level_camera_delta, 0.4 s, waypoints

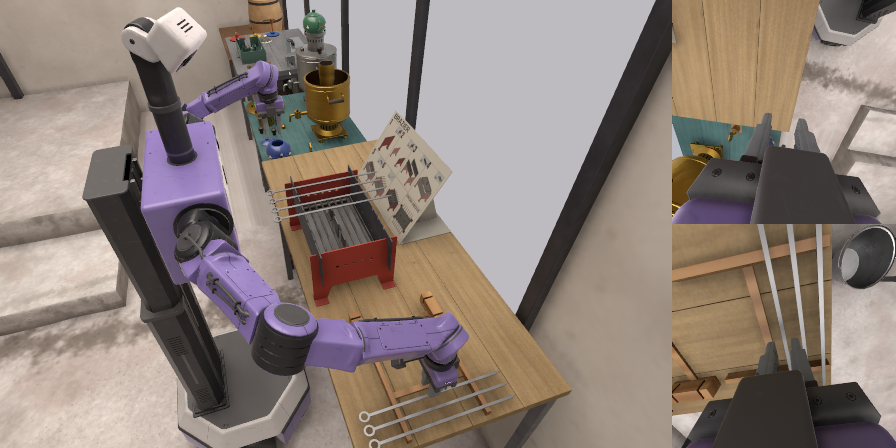R 194 922 453, 1 100 0, 30 0 -95, 21. L -251 759 1349, 0 100 0, -96 0 -28, 35. Base. Camera 991, -2 67 74, 100 3 0

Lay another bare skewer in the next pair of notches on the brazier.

R500546500 L500500500 B500500500
